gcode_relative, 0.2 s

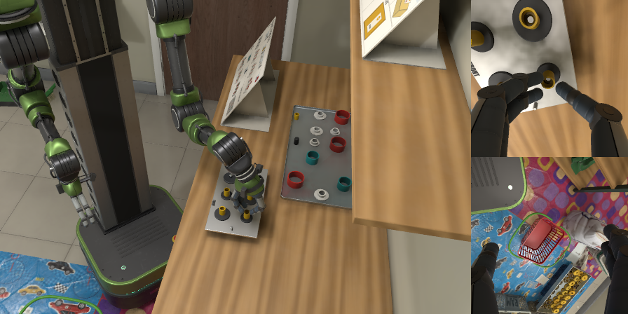R 174 -220 744, 34 0 -94, 94 0 34, 126, tips 0 -75 146, 12 74 147, -12 74 147. L 574 188 905, 0 0 -100, 90 43 0, 15, tips 0 16 145, 12 -16 147, -12 -15 146. Base. Camera 1234 -359 2012, -56 42 -72, 57 82 3

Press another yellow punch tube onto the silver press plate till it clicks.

T2 G91 G1 X0.8 Y0.1 Z-0.9 A0.0 B0.0 C0.0 S6.1
T2 M100 (thumb) 0.0 -2.1 0.0
T2 M100 (index) 0.0 2.6 0.0
T2 M100 (middle) 0.0 2.7 0.0
